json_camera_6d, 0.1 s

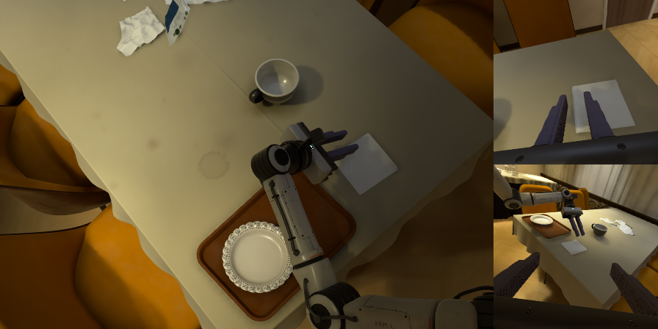R 675 -30 1068, -91 1 42, 12 -95 30, 128. L 227 -51 1282, 70 -19 69, 55 76 -34, 30. Camera 1235, -4 -39 -92
{"right": {"position": [0.675, -0.030, 1.068], "rotation": [-0.396, -0.320, -0.860, 0.124, -0.947, 0.296], "gripper": 0.128}, "left": {"position": [0.227, -0.051, 1.282], "rotation": [0.465, -0.617, -0.635, 0.546, 0.764, -0.344], "gripper": 0.030}}

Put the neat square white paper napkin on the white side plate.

{"right": {"position": [0.675, -0.030, 1.068], "rotation": [-0.396, -0.320, -0.860, 0.124, -0.947, 0.296], "gripper": 0.128}, "left": {"position": [0.231, -0.050, 1.289], "rotation": [0.465, -0.617, -0.635, 0.546, 0.764, -0.342], "gripper": 0.030}}
